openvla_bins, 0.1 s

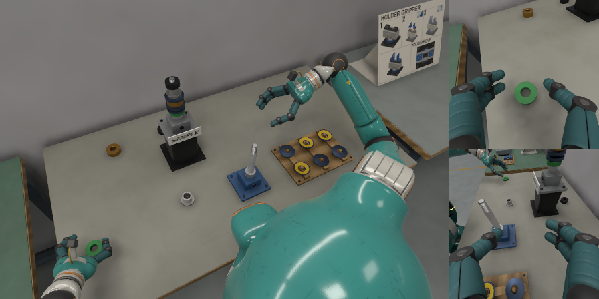R 136 -113 882, -79 57 22, -38 -73 57, 68, tips 0 -43 145, 12 42 147, -12 42 147. L -365 250 767, -18 -25 95, 98 4 20, 62, tips 0 40 145, 12 -39 146, -12 -39 146. Base. Camera 824, 3 -62 -78

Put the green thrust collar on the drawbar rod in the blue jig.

128 128 128 128 128 128 137 128 128 128 128 128 128 128 128 128 128 128 128 128 128 128 125 128 128 128 128 128 128 128 128 128 128 128 128
